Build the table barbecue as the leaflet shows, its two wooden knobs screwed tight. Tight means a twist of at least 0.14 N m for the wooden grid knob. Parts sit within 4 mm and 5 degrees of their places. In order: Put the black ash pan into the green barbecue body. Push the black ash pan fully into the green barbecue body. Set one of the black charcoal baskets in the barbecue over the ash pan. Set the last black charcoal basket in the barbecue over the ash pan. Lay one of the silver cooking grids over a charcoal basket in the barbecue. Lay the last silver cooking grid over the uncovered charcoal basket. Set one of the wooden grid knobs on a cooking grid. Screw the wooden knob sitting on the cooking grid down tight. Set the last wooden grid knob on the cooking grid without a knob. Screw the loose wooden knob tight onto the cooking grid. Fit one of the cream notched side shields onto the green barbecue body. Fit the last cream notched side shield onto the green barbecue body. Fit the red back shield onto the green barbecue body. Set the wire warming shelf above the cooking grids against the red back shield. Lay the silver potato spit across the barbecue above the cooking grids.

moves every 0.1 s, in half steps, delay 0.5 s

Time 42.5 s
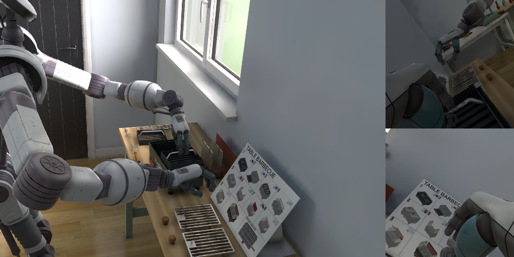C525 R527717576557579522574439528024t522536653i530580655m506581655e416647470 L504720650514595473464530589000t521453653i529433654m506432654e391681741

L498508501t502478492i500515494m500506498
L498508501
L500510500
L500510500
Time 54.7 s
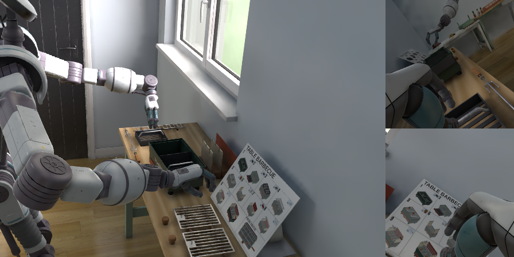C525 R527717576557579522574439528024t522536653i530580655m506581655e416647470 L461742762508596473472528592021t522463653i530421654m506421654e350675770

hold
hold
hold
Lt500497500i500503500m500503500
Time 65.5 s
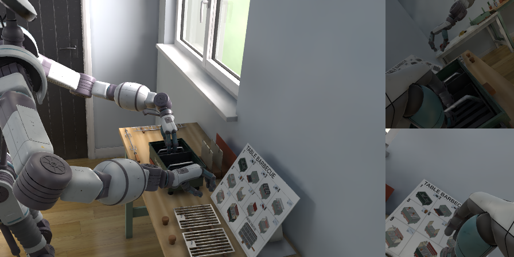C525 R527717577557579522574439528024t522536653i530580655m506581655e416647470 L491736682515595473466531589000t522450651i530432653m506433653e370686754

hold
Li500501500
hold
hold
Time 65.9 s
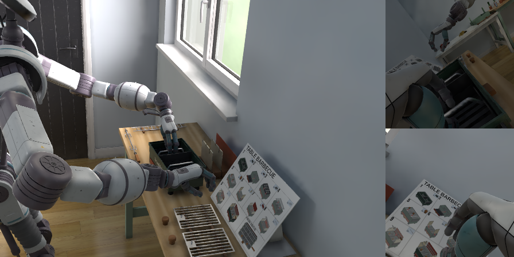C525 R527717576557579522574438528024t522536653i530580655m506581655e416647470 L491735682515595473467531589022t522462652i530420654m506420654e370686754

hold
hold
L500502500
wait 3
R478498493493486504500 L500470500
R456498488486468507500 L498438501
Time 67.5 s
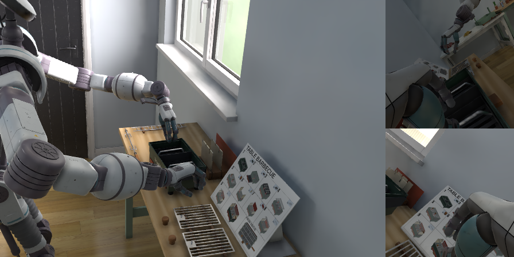C525 R516717578544586525564450558024t522536653i530580655m506581655e413635466 L488719686517595473462531587025t522465653i530420655m506419655e367680760

R497500509497490502500 L492500517499494498500
R497504509495492503500 L492502517499494498500
R498504508495492503500 L491500515499494498500
R500504507497492502500 L491498515499494498500
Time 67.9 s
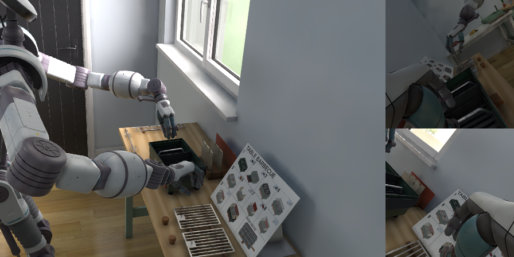C525 R515718580540588526559454566024t522536653i530580655m506581655e414634467 L487719690519594473457533584025t522465653i530420655m506419655e362679763

R498504508497490502500 L491500515500494500500
R498502508497490502500 L492500517498494501500
R499500510497490502500 L491500515497494499500
R498506508497492502500e515490509 L491502515499494498500
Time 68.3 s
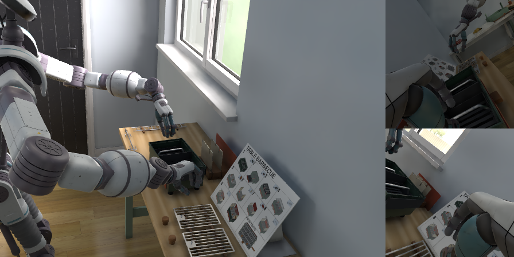C525 R514718581537589526556456570024t522536653i530580655m506581655e416634468 L485719693520594473454534582025t522465653i530420655m506419655e358679765

R498508508495492503500e513492508 L493500514499494498500
R501508504495492503500e514492510 L494498513499494498500
R504504502497492502500 L494500513497494499500
R504504499497492502500 L493500514499494498500
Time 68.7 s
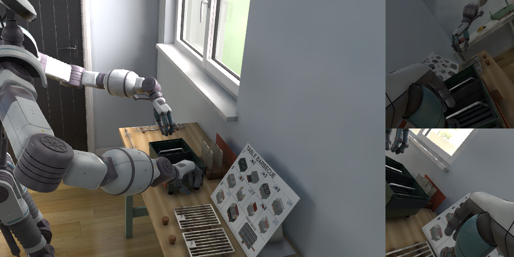C525 R514719583534591526551459575024t522536653i530580655m506581655e418633469 L483718697522594473450535579025t522465653i530420655m506419655e355679767

R501508502497492502500 L493502514500494500500
R501508504497492502500e517492511 L493500514500494500500
R502506503497492502500e514492510 L493498512497494499500e483492511
R504504502497492502500 L492502513497494499500
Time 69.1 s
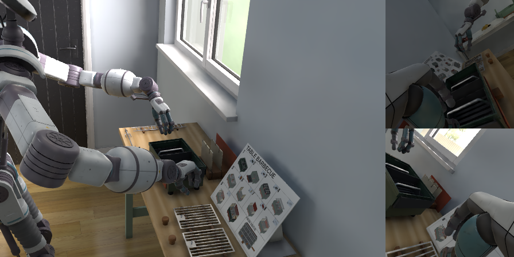C525 R514721584531592525548462579024t522536653i530580655m506581655e421631471 L482718700524593473447536577025t522465653i530420655m506419655e350679768

R502506503497492502500 L493498514499492498500
R501508504497492502500 L493500514499492498500
R502506503497492502500 L493500512499494498500
R502504503496492501500 L494500513499494498500
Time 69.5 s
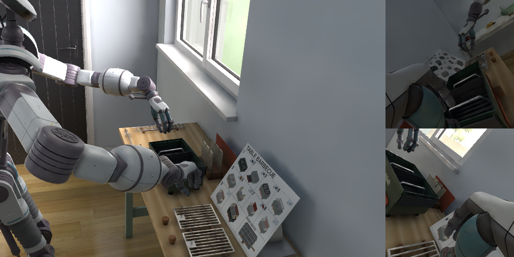C525 R514722585528593525544465583024t522536653i530580655m506581655e424628472 L481718703526593473444537574025t522465653i530420655m506419655e347678770

R502506503496492501500 L493502514500494500500
R501508504497492502500 L493502514500494500500
R504514507493486504500 L486500526496486498500
R513532513484466508500 L469502561494468494500
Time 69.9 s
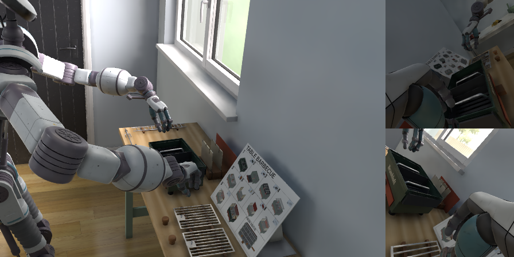C525 R514723585526594524540467586024t522536653i530580655m506581655e426629474 L479718705527592474441538571025t522465653i530420655m506419655e343677771

R517546518479450512500 L453504589493454493500
R518548519477450513500 L450504595493450490500
R517544515479454512500e567520569 L455502585493452490500
R517540511482462509500 L461500571496458491500
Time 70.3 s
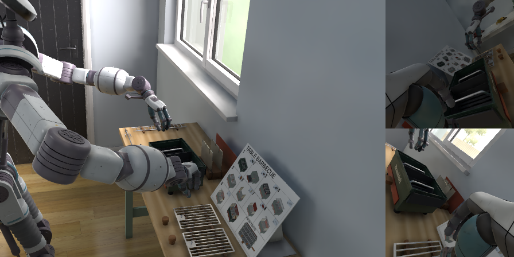C525 R515725586524594523535470589024t522536653i530580655m506581655e428630475 L478718708529592474438538568025t522465653i530420655m506419655e340677773

R514534507486470507500 L465500559496462491500
R511532505487476506500 L469502554496464491500e431528483
R509528506489478505500 L470502556497464492500e433542475
R510524508491482504500 L471500558499464491500e436554465
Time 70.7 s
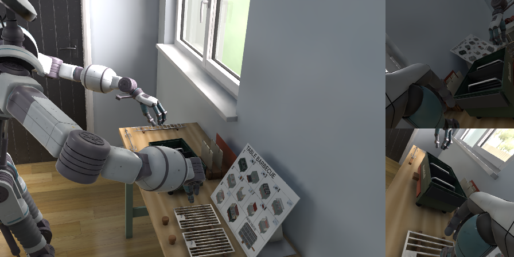C525 R517734589510598514506485599024t522536653i530580655m506581655e438636485 L470719726541589481422545543025t522464653i530420655m506419655e321672778

R509522506492486503500 L469502559499462491500e440562456
R508520504492488503500 L470504560502462492500e445564453
R506514501495492503500 L468500567501456490500e446576440
L461504579502450489500e447604415
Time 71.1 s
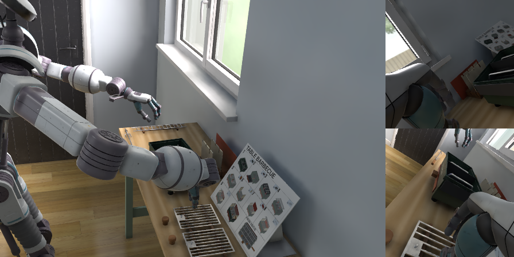C525 R520741590503600506485494599024t522536653i530580655m506581655e448639496 L463719739550586491416551519025t522464653i530420655m506419655e305671778

L454504593503442486500e452624388
R500498500499500498500 L449506601504440488500e468632372
L448504603506438487500e488626366
L448510603507440488500e509614369
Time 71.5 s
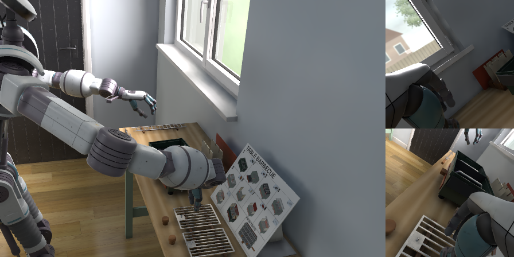C525 R521745591500600501475499597024t522536653i530580655m506581655e454642504 L457718752556583504417556497025t522464653i530420655m506419655e293681770

L450506602508444490500e525598378
L452506601507448493500e538582394
L455508595507454496500e544564414
L460506584507460496500e544546435
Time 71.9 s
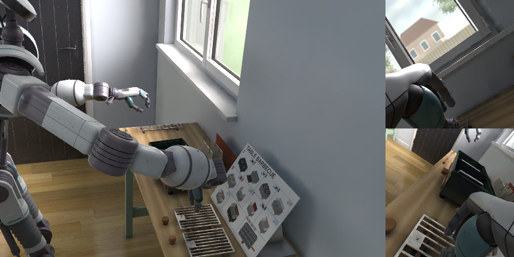C525 R521746591500600501474499597024t522536653i530580655m506581655e454642505 L448718772558577526430563468025t522464653i530420655m506419655e283702751

L467504570505470497500
L473508554503478498500
L483506535502486499500
L494502516502492499500
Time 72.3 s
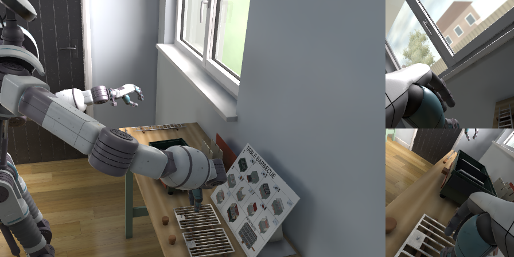C525 R521746591500600500474500597024t522536653i530580655m506581655e455642505 L438719791550573547448569450025t522464653i530420655m506419655e286721729

hold
hold
L500500500
R500508500
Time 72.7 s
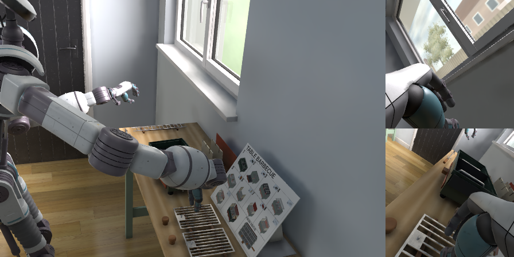C525 R521746591500600500474500596024t522536653i530580655m506581655e454642505 L430720807541569559462572442025t522464653i530420655m506419655e292727720

R499524498
R498538497
R499542498
R500536500
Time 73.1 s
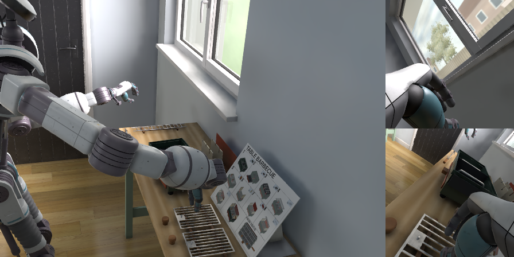C525 R521746591500600500474500597024t522536653i530580655m506581655e455642505 L430720808540569561464572441025t522464653i530420655m506419655e294728718

R500528500500502500500e504510509
R499518498e503502505
hold
hold
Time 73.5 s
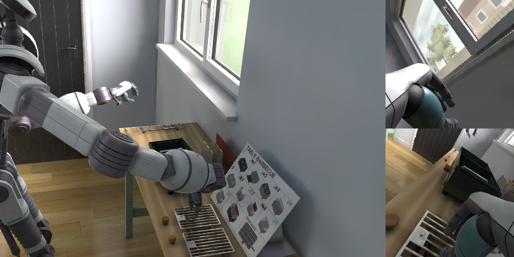C525 R521750590500600500474500597024t522536653i530580655m506581655e455645506 L430720808539569561464572441025t522464653i530420655m506419655e294728718

Rt500499500
hold
Rt500503500i500496500m500496500
Ri500494500m500495500
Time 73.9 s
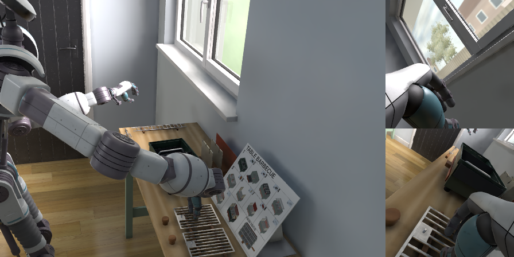C525 R521756590500600500475500597024t522536653i530580655m506580655e455647508 L430719808540569561464572441025t522464653i530420655m506419655e294728718

Ri500494500m500494500
Rt500504500i500500499m500500499
R499510498t500505500
Ri500502500
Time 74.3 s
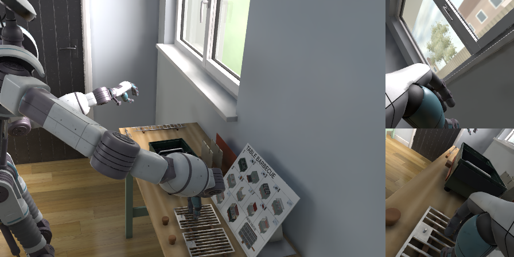C525 R521756590500600500475500597023t521536653i530580655m506580655e455646508 L430720808539569561464572441025t522464653i530420655m506419655e294729718

Rt500505500
Rt500505500i500501500
Rt500506500
Rt501506498i500497499
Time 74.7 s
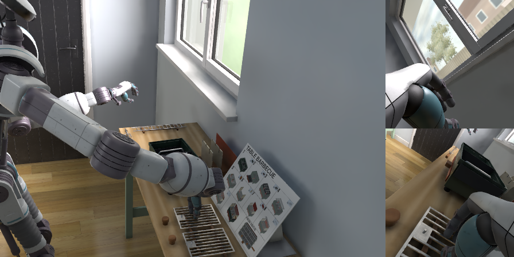C525 R521755591500600500475500597019t521538653i530576654m506578655e455646508 L430720808539569561464572441025t522464653i530420655m506419655e294729718

Rt502514495i500491498m500496499
Rt503523492i500485496m500493498
Rt503526491i500486496m500492497
hold
R498504501
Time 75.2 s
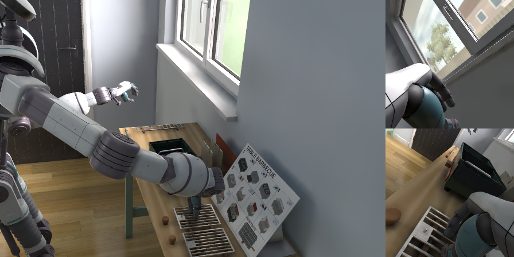C525 R521755590500600500475500597017t521541654i530578654m506579654e455646508 L430720808539569561464572441025t522464653i530420655m506419655e294729718

R498492501
R500476500
R500462500
R500464500
R498480501
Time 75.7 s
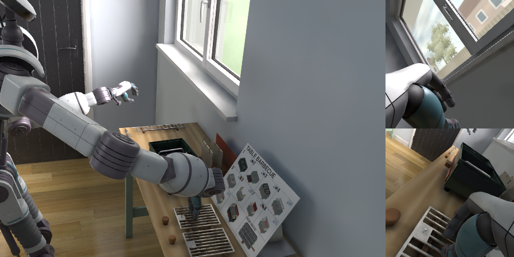C525 R521755590500600500475500597016t521540654i530574654m505578654e455646508 L430720808539569561464572441025t522464653i530420655m506419655e294729718

R500492500
hold
hold
R494474513
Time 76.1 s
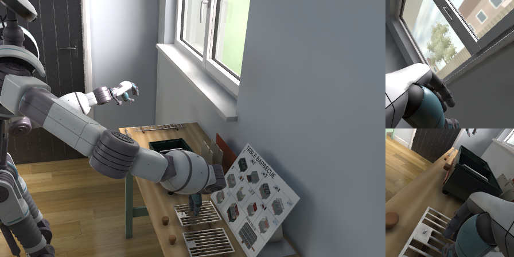C525 R521751590500600500475500597015t520542653i530574654m505580655e455645506 L430719808540569561464573442025t522464653i530420655m506419655e294729719

R487446528500498500500e501472494
R483418543e503460493
R477408549500498500500e503458493
R474408558501498502500e506462498
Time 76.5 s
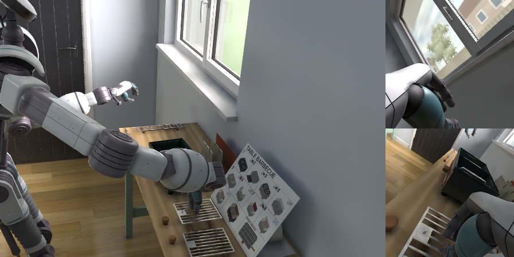C525 R521749590500600500475500597015t520542653i530574654m505580655e454644505 L430719808540569561464572441025t522464653i530420655m506419655e294729718

R475410567501498502500
R472418578501496502500
R471428586
R467446596e528478539
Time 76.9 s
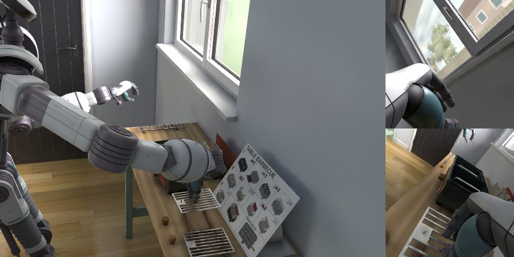C525 R519737597500600500474500597015t520542653i530574654m505580655e454639504 L430719808540569561464573442025t522464653i530420655m506419655e294728718

R466462601500498500500e532480548
R463478608500496500500e534490559
R465488610500496500500e534496566
R465500610501496502500e535500571
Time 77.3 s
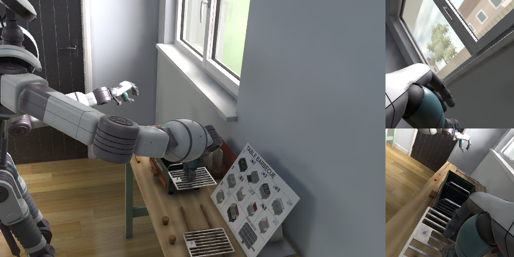C525 R514721609500600501472499596015t520542653i530574654m505580655e456632505 L430719808539569561464572442025t522464653i530420655m506419655e294729718

R463508608e532504574
R463512608e530506578
R463510608502498499500e527504581
R464516605502496499500e526508583
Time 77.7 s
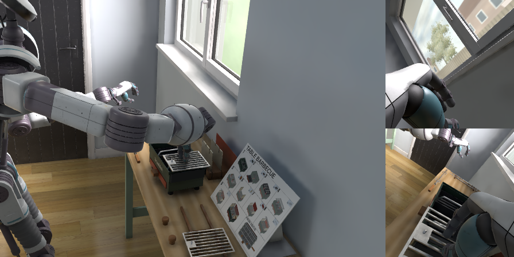C525 R507713629500600500470500595015t520542653i530574654m505580655e462628514 L430719808539569561464572441025t522464653i530420655m506419655e294729718

R463520601e523512583
R469518590e517510577
R474516577e512508566
R479512559502498499500e509508554
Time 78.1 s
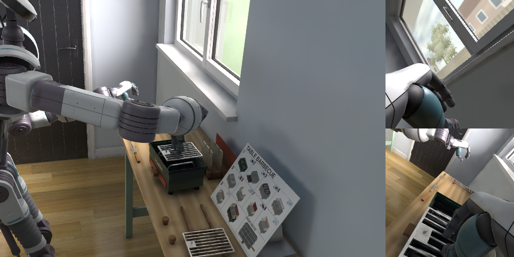C525 R500714652499600500468499595015t520542653i530574654m505580655e469629530 L430719808539569561464573442025t522464653i530420655m506419655e294729718

R481512544e506510542
R492504524e503504522
R498498508
hold
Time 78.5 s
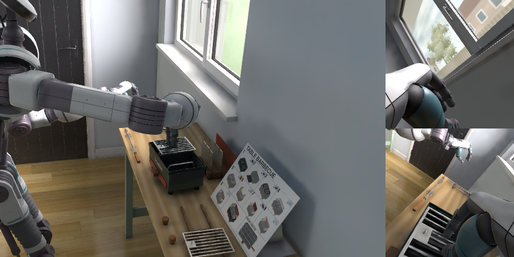C525 R493718673499600500467499594015t520542653i530574654m505580655e474631547 L430720808539569561464572441025t522464653i530420655m506419655e294729718

hold
hold
hold
R497500499
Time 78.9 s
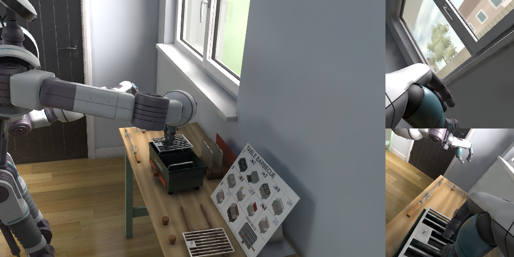C525 R490720683499600501466499594015t520542653i530574654m505580655e475632556 L430719808540569561464572441025t522464653i530420655m506419655e294729718

R497504499
R494508499500502500500
R497510499
R497510499
R500510500
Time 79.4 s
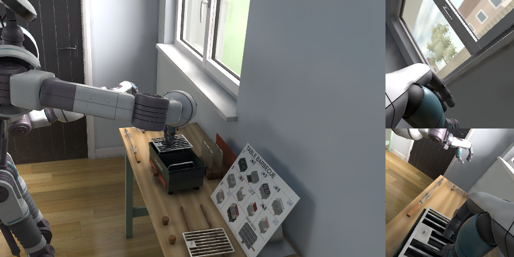C525 R489721683499600501466499594015t520542653i530574654m505580655e475632556 L430719808539569561464572441025t522464653i530420655m506419655e294729718

R500510500
R500508500
R498508501
R498508501
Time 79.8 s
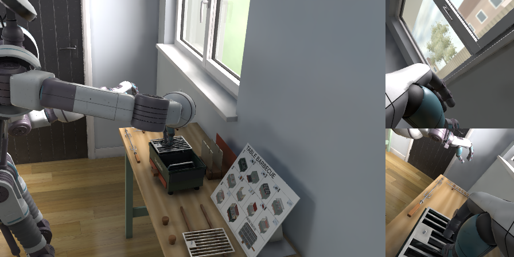C525 R489722683499600501467499594015t520542653i530574654m505580655e475633556 L430720808539569561464572441025t522464653i530420655m506419655e294729718

R500510500
R500506500
hold
hold
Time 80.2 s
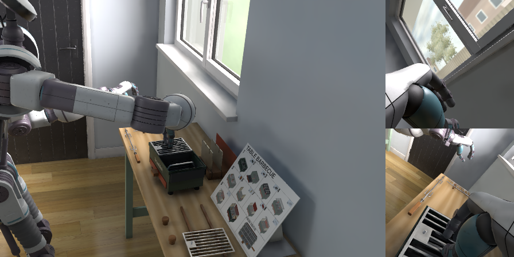C525 R489725683499600501467499594015t520542653i530574654m505580655e475634556 L430720808539569561464572441025t522464653i530420655m506419655e294729718

R499502498t504524491
Rt503517494i499492496m501493497
Rt502503498i500500499m500497499
R500502500498500501500t502495500i500505501m500500499
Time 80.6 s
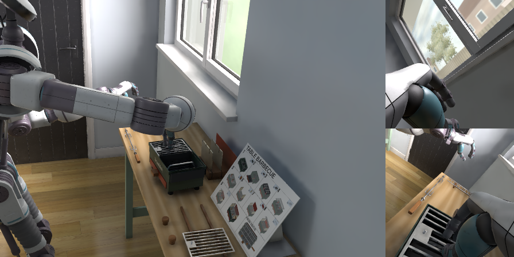C525 R489727683499600501467499594015t520542653i530574654m505580655e475636557 L430720808539569561464572441025t522464653i530420655m506419655e294729718

Rt502494500i500506501
Rt501493501
hold
Rt501496501
Ri500499500
Rm500499501
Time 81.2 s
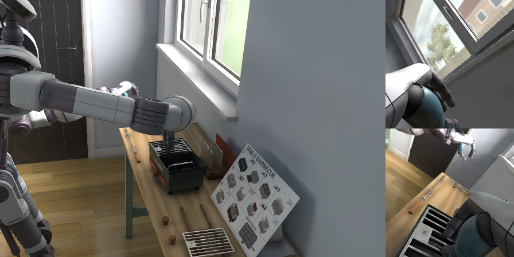C525 R489727683499600501466499594018t521540653i530577654m506580654e475636557 L430720808539569561464572441025t522464653i530420655m506419655e294729718

Rt500499500
R500492500i500501500
R502468499t500501500i500501500e502476496
R504444492m501500500e502462484
R512438463t499502500e497462459
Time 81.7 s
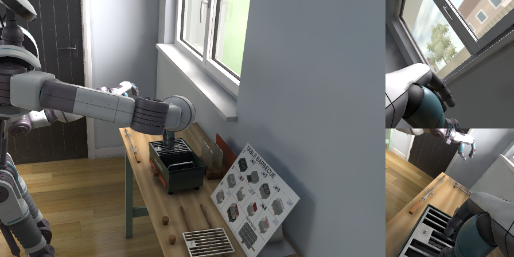C525 R489727683499600500467499594026t522534654i530580655m506581654e475636557 L430720808539569561464572441025t522464653i530420655m506419655e294729718

R520456429e491478432
R532480403500502500500e484492415
R537498392e479502411
R536508388e474506414
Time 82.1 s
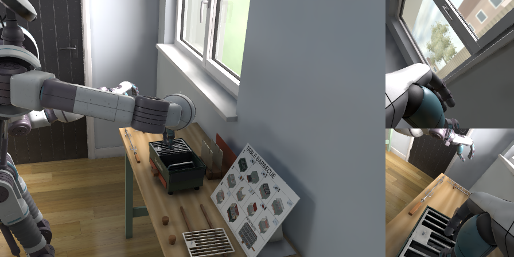C525 R489723683499600500467499594026t522534654i530581655m506580655e475634557 L430720808539569561463572441025t522464653i530420655m506419655e294729718

R537510389498502501500e472506418
R535510390e470506422
R534514391498502501500e470506426
R534518391500502500500e469508432
